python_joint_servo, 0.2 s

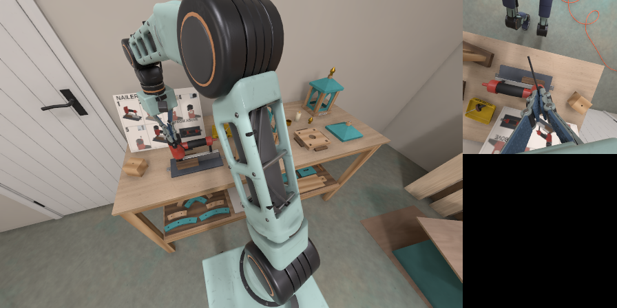R joints -16 23 9 83 -3 74 -4, 510 197 231, 0 0 -100, -48 88 0, 3. Torso joints 282. Base. Camera -3 111 619, 66 -20 -72, -30 -96 0
arm.servo_j([-0.274, 0.406, 0.156, 1.447, -0.061, 1.291, -0.063])
arm.gripper.move(0.003)
torso.move(0.282)
base.move(0.000, 0.000, 0.000)

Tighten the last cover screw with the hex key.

arm.servo_j([-0.206, 0.416, 0.246, 1.443, -0.098, 1.295, -0.545])
arm.gripper.move(0.000)
